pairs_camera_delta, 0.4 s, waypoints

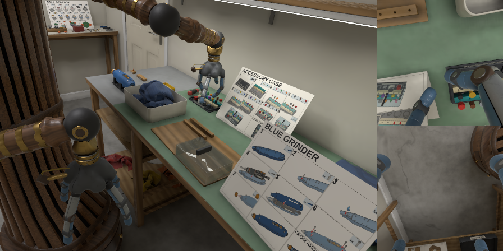R -274 241 762, -7 86 50, 34 -45 83, 195, tips 0 -110 179, 109 0 179, 0 109 179, -109 0 179. L 112 -169 1390, -7 86 50, -94 -22 26, 26, tips 0 23 179, 146 0 158, 0 -23 179, -147 0 157. Base. Camera 663, 7 -86 -50

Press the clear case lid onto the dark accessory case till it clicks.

R: position x=+0 y=+0 z=+0 rotation rx=-0.1 ry=+0.0 rz=-0.1 | L: position x=+2 y=+6 z=-31 rotation rx=-0.2 ry=-0.2 rz=+0.3 grip=-1 thumb thumb_x=+0 thumb_y=+0 thumb_z=+0 index index_x=+0 index_y=+0 index_z=+0 middle middle_x=+0 middle_y=+0 middle_z=+0 ring ring_x=+0 ring_y=+0 ring_z=+1 | base forward=+0 left=+0 turn_left=-0.1
